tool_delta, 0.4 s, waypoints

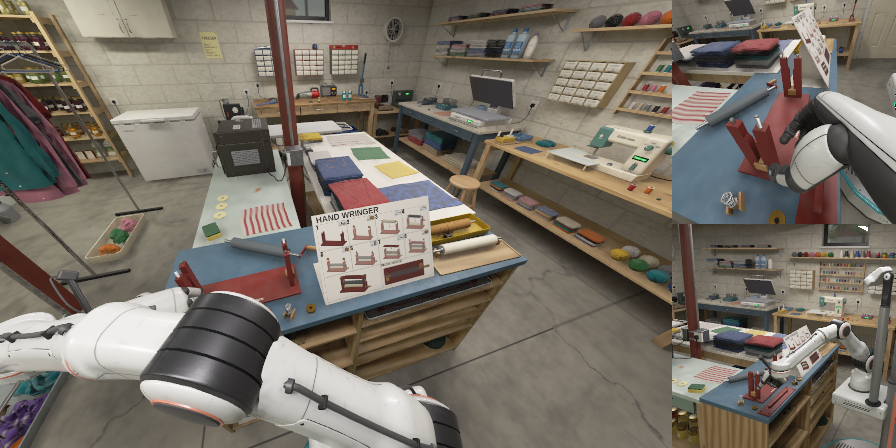R -432 567 373, -20 77 61, 95 2 30, 23, tips 21 35 176, 22 97 177, 8 62 106, -14 57 94, -30 55 85. Base. Camera 675, 0 62 79, 100 0 0

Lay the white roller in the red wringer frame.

R500501500500500500529t500478503i501524503m499509534r500500500l501501500 B500499500
